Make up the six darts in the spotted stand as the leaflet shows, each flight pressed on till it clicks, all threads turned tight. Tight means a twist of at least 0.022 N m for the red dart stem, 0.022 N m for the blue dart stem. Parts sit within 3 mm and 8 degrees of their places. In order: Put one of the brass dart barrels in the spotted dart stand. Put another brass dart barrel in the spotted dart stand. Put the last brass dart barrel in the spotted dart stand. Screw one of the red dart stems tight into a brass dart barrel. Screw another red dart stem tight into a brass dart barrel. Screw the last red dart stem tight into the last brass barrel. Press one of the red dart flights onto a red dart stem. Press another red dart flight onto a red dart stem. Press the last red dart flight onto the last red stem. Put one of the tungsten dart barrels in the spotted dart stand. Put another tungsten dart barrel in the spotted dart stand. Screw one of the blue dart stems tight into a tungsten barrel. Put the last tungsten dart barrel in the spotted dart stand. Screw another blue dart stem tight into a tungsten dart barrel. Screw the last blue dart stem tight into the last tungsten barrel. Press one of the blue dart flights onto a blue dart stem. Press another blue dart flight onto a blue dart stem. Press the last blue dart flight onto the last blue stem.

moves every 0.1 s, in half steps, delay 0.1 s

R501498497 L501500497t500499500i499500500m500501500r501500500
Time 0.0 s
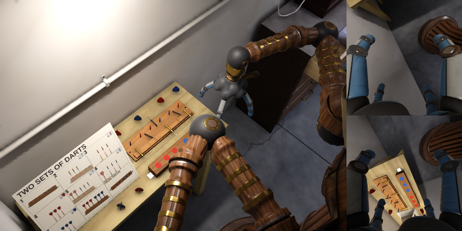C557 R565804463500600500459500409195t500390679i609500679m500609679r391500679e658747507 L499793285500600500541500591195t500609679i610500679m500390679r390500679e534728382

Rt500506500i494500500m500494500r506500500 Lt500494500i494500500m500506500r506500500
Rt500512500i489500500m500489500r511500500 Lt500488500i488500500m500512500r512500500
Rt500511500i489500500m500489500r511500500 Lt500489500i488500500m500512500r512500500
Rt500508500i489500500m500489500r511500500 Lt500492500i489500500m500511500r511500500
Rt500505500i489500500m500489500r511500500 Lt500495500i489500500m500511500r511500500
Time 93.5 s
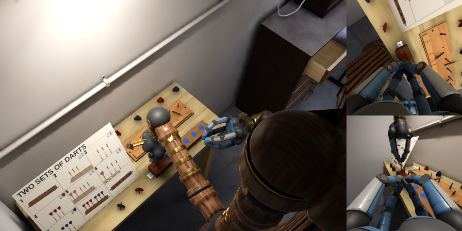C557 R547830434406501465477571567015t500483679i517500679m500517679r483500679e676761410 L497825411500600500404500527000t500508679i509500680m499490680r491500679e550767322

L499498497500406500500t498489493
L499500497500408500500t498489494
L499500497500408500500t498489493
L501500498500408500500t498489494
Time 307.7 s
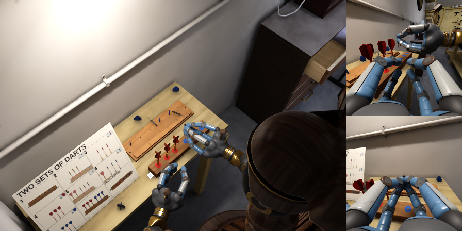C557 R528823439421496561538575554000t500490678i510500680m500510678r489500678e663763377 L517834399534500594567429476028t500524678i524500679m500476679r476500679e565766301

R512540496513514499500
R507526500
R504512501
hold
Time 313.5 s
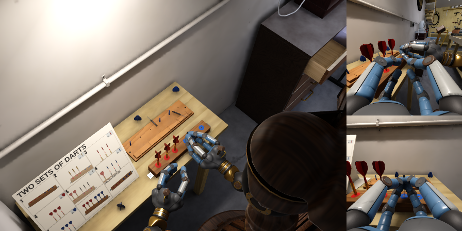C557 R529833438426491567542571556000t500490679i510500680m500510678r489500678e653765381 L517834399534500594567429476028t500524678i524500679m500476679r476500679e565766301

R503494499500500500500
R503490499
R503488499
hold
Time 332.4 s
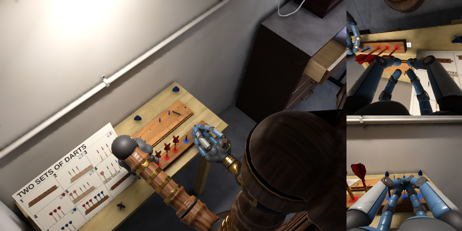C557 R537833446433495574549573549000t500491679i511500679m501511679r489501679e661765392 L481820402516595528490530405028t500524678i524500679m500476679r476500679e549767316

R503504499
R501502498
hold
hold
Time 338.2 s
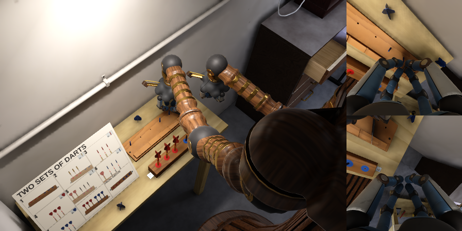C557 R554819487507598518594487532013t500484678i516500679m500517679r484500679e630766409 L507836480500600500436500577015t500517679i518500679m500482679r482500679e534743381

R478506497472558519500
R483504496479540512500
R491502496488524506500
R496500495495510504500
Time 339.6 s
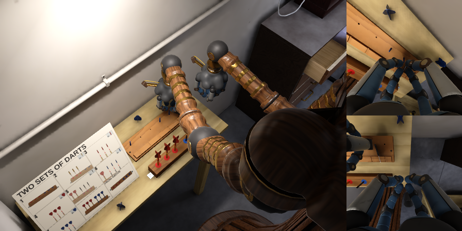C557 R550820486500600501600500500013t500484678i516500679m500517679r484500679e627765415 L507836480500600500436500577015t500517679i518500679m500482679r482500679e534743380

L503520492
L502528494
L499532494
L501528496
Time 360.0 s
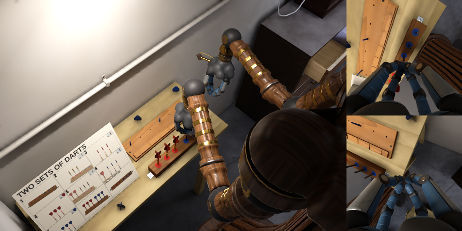C557 R558831501490595469592521533014t500484679i516500679m500517679r484500679e615759434 L527823441500600500591500541000t500507679i510499680m500489679r492499678e550764339

R499496516487494486500
R499496504
R501496498
hold
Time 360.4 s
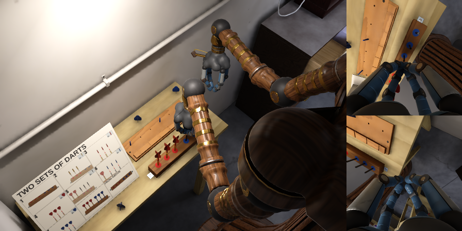C557 R558830504499592461592516535014t500484679i516500679m500517679r484500679e611755441 L527823441500600500591500541000t500507678i510499680m500489679r492499678e550765339

R499498497501500498500
hold
hold
R499498497
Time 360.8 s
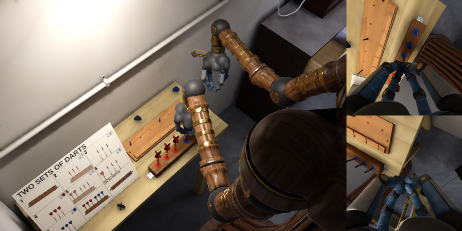C557 R558830504500592461592515535014t500484679i516500679m500517679r484500679e611755441 L527823441500600500591500541000t500507678i510499680m500489679r492499678e550765339

hold
R500496493 L501498496t499491496i485498491m500518489
L499498494
hold
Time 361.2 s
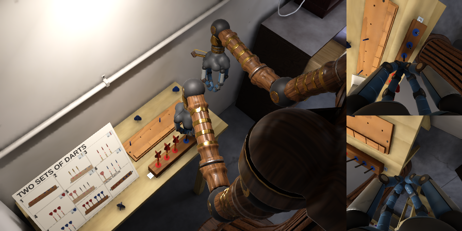C557 R558830504500592461592515535014t500484679i516500679m500517679r484500679e611755441 L527823441500600500591500541000t500507679i510499680m500489679r492499678e550765339

R499498497
hold
L499500497
L498506499
L496512499
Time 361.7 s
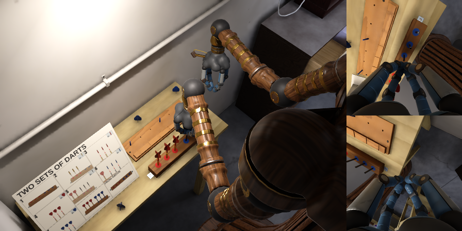C557 R558830504500592461592515535014t500484679i516500679m500517679r484500679e611755441 L527824441500600500591500541000t500507679i510499680m500489679r492499678e550765339

L497510498t499491494r512499493
L499506497
L499504497
L499504497
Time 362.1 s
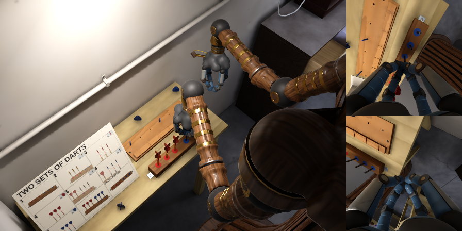C557 R558830504500592461592515535014t500484679i516500679m500517679r484500679e611755441 L526826441500600500591500541000t500507679i510499679m500489679r491499678e550765339

L501504496
L502504494t499495497i490498494m500514491r508499495
L503502495t499495497m500514492
Lt499494496m500515491r510499494
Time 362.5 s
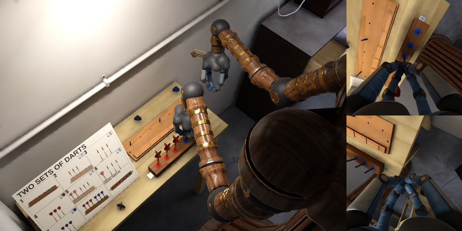C557 R558830504500592461592515535014t500484679i516500679m500517679r484500679e611755441 L526827441500600500591500541000t500508679i510499679m500489679r491499678e550765339

Lt499492496i488498494m500517490r511499494
Lt499491495i487498493m500518489r513498493
Lt499490495i486498492r513498492
L499506494t499491495
L499508494501506498500t499491495
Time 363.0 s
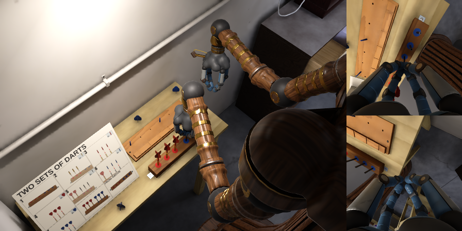C557 R558830504500592461592515535014t500484679i516500679m500517679r484500679e611755441 L526827441500600500591500541000t500508679i509499679m500489679r491499678e550765339

L501508496500540500500t499491494
L501508496500574500500
L499508494500590500500
L499508494498594499500
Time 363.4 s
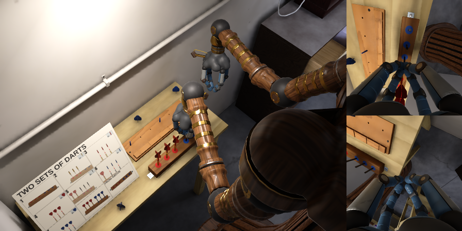C557 R558830504500592461592515535014t500484679i516500679m500517679r484500679e611755441 L526827441500600501600500496000t500508678i509499679m499489679r491499678e550765339

L502504494498582499500
L500498493500546500500
L501494496500504500500
L501494496500456500500t499492496m501517490r512499493
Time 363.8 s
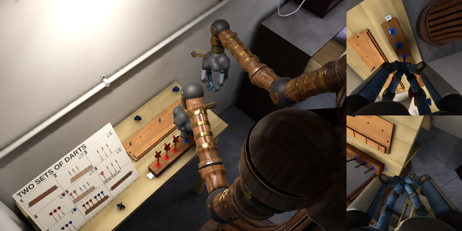C557 R558830504500592461592515535014t500484679i516500679m500517679r484500679e611755441 L526827440500600500592500462000t500508678i509499679m499489679r491499678e549765338

L501496496500420500500t499494497i490498495m501514492r509499495
L501498496500408500500t499493496i489498494m501516491r511499494
L499498497500408500500t499491495i487498492m501519488r512498493
L499500497500420500500t499490494i486498491r513498492
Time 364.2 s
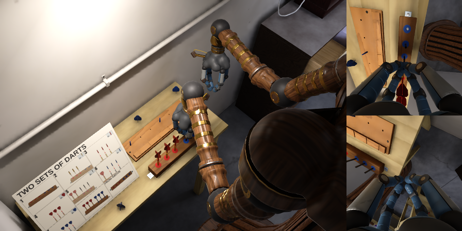C557 R558830504500592461592515535014t500484679i516500679m500517679r484500679e611755441 L526826440500600500597500526000t500508679i509499679m499489679r491499678e550765339

L501508498500454500500t499491495m501518489
R499498497 L499510497500498500500t499491495
L501508496500546500500t499491495
L499508494500580500500
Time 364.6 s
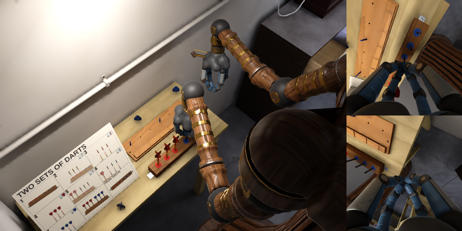C557 R558830504500592461592515535014t500484679i516500679m500517679r484500679e611755441 L527827441500600500595500531000t500508679i509498679m499489679r491499678e550765339

L499506494500594500500
L501506496500596500500t499491495i486499493
L501504496498584499500t499491495
L501498496498548499500t499491495m502518489
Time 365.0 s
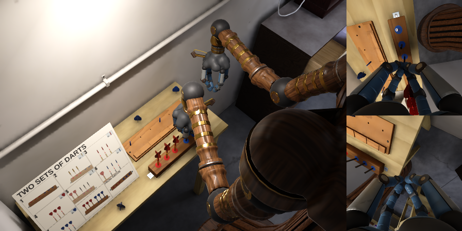C557 R558830504500592461592515535014t500484679i516500679m500517679r484500679e611755441 L527827441500600500594500465000t500508679i509498679m499489679r491499678e549765339

L499494494500504500500t499491495i486499492
L501496496500456500500t499491495i487499492m502517489r512499493
L499496497500422500500t499493496i490499494m502514491r509499495
L499498497500408500500t499492495i489499493m502516490r510499494
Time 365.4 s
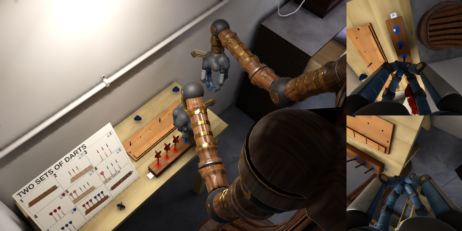C557 R558830504500592461592515535014t500484679i516500679m500517679r484500679e611755441 L526826440500600500600500490000t500508679i510499680m499489679r491499678e549765339

L502498497500406500500t499491495i487499492m502518489r512498493
L499500497500420500500t499491494i486499491m502519488r513498492
L499506497502456501500t499491495i486499492m502518489
L499510497502498501500t499491494
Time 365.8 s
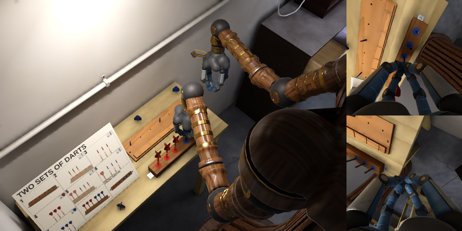C557 R558830504500592461592515535014t500484679i516500679m500517679r484500679e611755441 L526827441500600500590500544000t500507678i509498679m499489679r491499678e550765339

L501508496500546500500t499491495
L501506496500580500500t499491495
L501506496500594500500t498491495r512499493
L499506494498596499500t498491495
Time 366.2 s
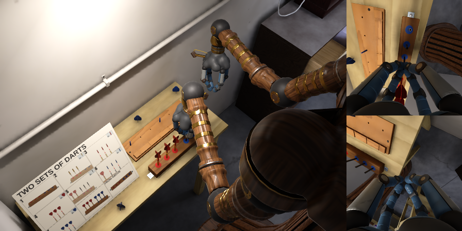C557 R558830504500592461592515535014t500484679i516500679m500517679r484500679e611755441 L526827441500600501600500496000t500507679i509498679m499489679r491499678e549765338

L501504496498584499500t498491495i486500492
L501498496500548500500t498491495
L501494496500504500500t498491495
L501494496500456500500t498491495i487499493
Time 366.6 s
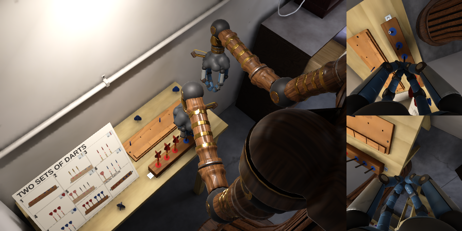C557 R558830504500592461592515535014t500484679i516500679m500517679r484500679e611755441 L526827440500600500594500467000t500508679i510499679m499489679r491499678e549765338

L501496496500422500500t498493496i490500495m502515491r509499495
L501498496500408500500t498492495i488500493m502516490r510499494
L499498497500406500500t498491495i487499492m502518489r512499493
L499500497500420500500t498490495i486499492m502519488
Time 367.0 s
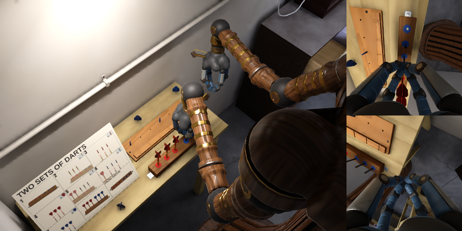C557 R558830504500592461592515535014t500484679i516500679m500517679r484500679e611755441 L526826440500600500597500526000t500508679i510499679m499489679r491499678e549765339

L499506497500456500500t498490494
L499510497500498500500t498490494
L501508496500546500500t498491494
L501506496500580500500t498491494
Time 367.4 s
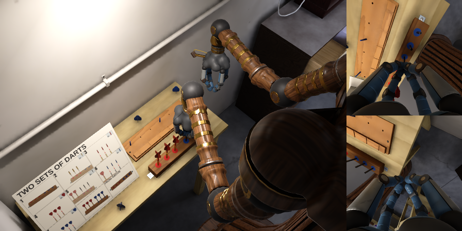C557 R558830504500592461592515535014t500484679i516500679m500517679r484500679e611755441 L526827441500600500595500530000t500507679i509499679m499489679r491499678e549765339

L501506496500594500500t498491494
L501506496500596500500t498491495r513499493
L499504494500584500500t498491495
L499498494500548500500t498491495i486500492m503518489
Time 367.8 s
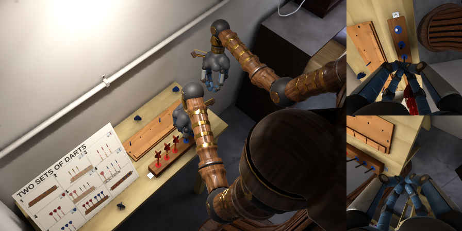C557 R558830504500592461592515535014t500484679i516500679m500517679r484500679e611755441 L526827440500600500594500465000t500508679i509499679m499489679r491499678e549765338

L501494496500504500500t498490495
L499494497500456500500t498491495i487500493r512498493
L499496497500422500500t498493496i490500494m502514491r509499494
L502498497500408500500t498492495i488500493m502516490r510499493
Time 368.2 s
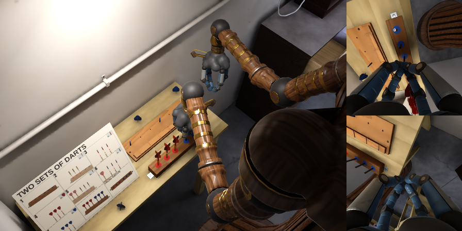C557 R558830504500592461592515535014t500484679i516500679m500517679r484500679e611755441 L526826440500600500599500490000t500508679i510499680m500489679r491499678e549765338

L502498497501406498500t498491495i487499493m502518489r512499493
L499500497501418498500t498490494i486499492m502519488r513499492
L499506497500456500500t498490494m502518489
L499510497500500500500t498490494
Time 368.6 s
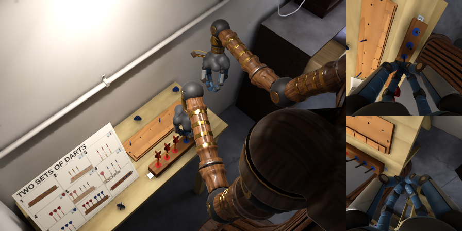C557 R558830504500592461592515535014t500484679i516500679m500517679r484500679e611755441 L526827440500600500590500544000t500508679i510499679m500489679r491499678e549765339

L501508496500546500500t498490495r512499493e504500505
L501506496500580500500t498490495e504500505
L501506496500594500500t498490494
L499506494500596500500t498490494i486500492
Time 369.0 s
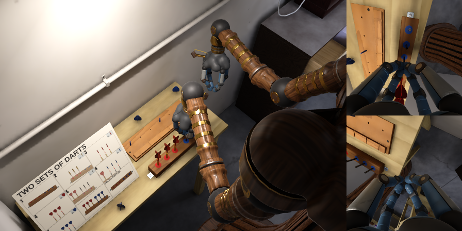C557 R558830504500592461592515535014t500484679i516500679m500517679r484500679e611755441 L527827441500600500600500496000t500507679i510499679m500489679r491499678e550765339

L499506494500584500500t498490494
L499506494500548500500t498490494
L501506496t498490494
Lt498490494
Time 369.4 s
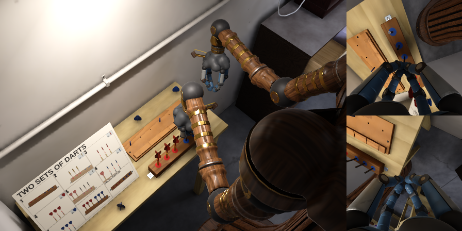C557 R558830504500592461592515535014t500484679i516500679m500517679r484500679e611755441 L526827441500600501591500459000t500507679i510499679m500489679r491499678e550765338

Lt498490494
L501504496t498490494
L501498496t498490494
L499494494500490500500t498490494
L501494496500454500500t498491494i487500492m502517489
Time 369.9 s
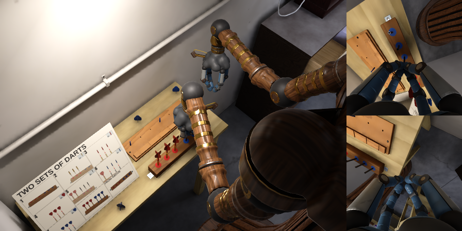C557 R558830504500592461592515535014t500484679i516500679m500517679r484500679e611755441 L526827440500600500592500460000t500508679i510499679m500489679r491499678e550765338

L499496497500422500500t498493496i490500495m502514492r509499495
L499498497500410500500t498492496i489500494m502516491r510499495
L501498496500406500500t498491495i487500493m502518489r512499493
L501500496500418500500t498490494i486499492
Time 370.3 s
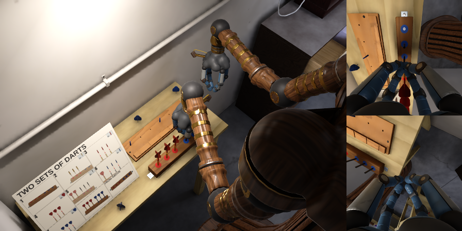C557 R558830504500592461592515535014t500484679i516500679m500517679r484500679e611755441 L526827440500600500599500517000t500508679i510499680m500489679r491499678e550765339

L499508497500456500500t498490494
L499512497500498500500t498490494
L499508497500546500500t498490494
L501508496500580500500t498490494
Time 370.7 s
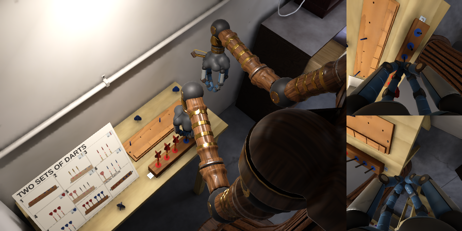C557 R558830504500592461592515535014t500484679i516500679m500517679r484500679e611755441 L526827441500600500593500538000t500508679i510499679m500489679r491499678e550765339

L501508496500594500500t498490494i486500492
L501506496500596500500t498490494
L499504494500584500500t498490494m501518489
L499500494500548500500t498490494
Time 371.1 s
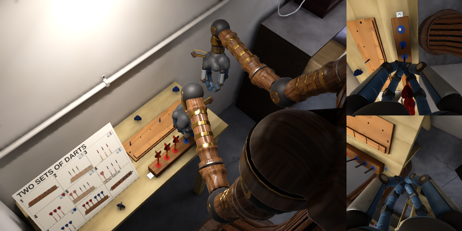C557 R558830504500592461592515535014t500484679i516500679m500517679r484500679e611755441 L527827441500600501596500471000t500508679i510499679m500489679r491499678e549765338

L501494496500504500500t498490494
L501494496500456500500t498490494
L499496497500422500500t498491495i488500493m502516490r511499494
L499498497500408500500t498490494i486499492m502518489r512499493
